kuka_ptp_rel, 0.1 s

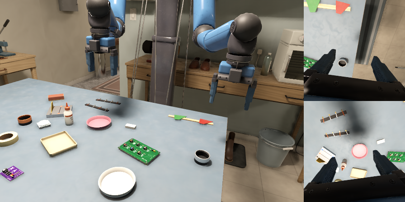R joints -23 19 93 0 -113 24, 488 -29 202, 0 0 -100, 0 100 0, 94. L joints 29 17 89 -1 -107 -29, 465 439 162, 0 0 -100, 0 100 0, 94. Torso joints 794. Base. Camera 1098 433 406, -85 -35 -40, -40 92 4

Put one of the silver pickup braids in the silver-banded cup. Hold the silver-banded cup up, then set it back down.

R: PTP_REL {A1 -0.12, A2 0.50, A3 -0.99, A4 -0.05, A5 0.30, A6 0.10}
L: PTP_REL {A1 0.07, A2 0.51, A3 -1.14, A4 0.03, A5 0.44, A6 -0.06}
